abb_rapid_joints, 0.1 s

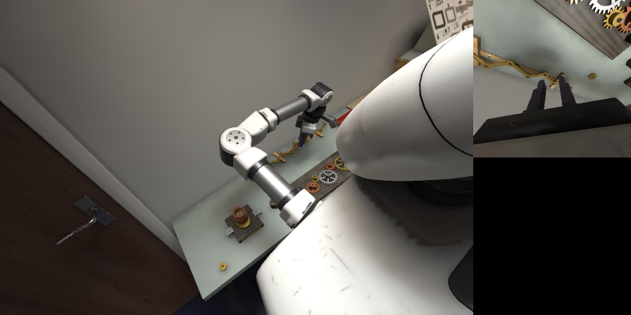R joints -11 110 92 106 85 97 47, 649 -284 107, 25 21 -94, -64 77 0, 26. Torso joints 508. Base. Camera 148 202 746, 68 -26 -68, -56 -79 -26
MoveAbsJ [-10.8,109.9,91.7,105.5,85.2,96.6,47.1], vmax, fine, tool0;
g_MoveTo 25.9;
Set_torso [507.6];
Set_base [0.0,0.0,0.0];

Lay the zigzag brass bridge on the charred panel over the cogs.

MoveAbsJ [-1.0,109.7,97.5,92.8,86.4,99.7,43.1], vmax, fine, tool0;
Set_torso [506.8];
Set_base [0.0,0.1,0.0];
